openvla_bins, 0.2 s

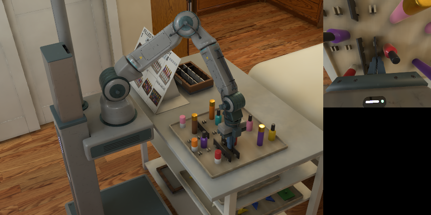R 291 158 1670, 5 81 59, 90 -29 33, 3. Camera 1161, -5 -81 -59

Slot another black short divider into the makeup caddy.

128 126 126 128 128 128 0
